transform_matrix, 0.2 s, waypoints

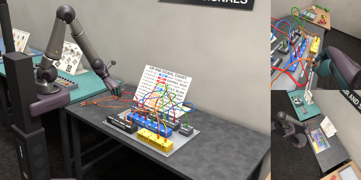R 395 -234 1029, 29 -4 -95, -10 -99 1, 0, tips 15 37 124, 16 59 125, 7 45 63, -10 43 56, -22 42 50. Base. Camera -660 -1316 1726, 68 61 -40, 67 -74 2
matrix: 0.950 -0.104 0.294 0.395 -0.096 -0.994 -0.043 -0.234 0.297 0.013 -0.955 1.029; gripper: 0.000; thumb: 0.015 0.037 0.124; index: 0.016 0.059 0.125; middle: 0.007 0.045 0.063; ring: -0.010 0.043 0.056; little: -0.022 0.042 0.050
base: 0.000 0.000 0.000

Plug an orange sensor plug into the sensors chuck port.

matrix: 0.868 -0.133 0.479 0.394 -0.111 -0.991 -0.073 -0.234 0.484 0.011 -0.875 1.007; thumb: 0.016 0.045 0.122; index: 0.017 0.051 0.122; little: -0.021 0.042 0.050
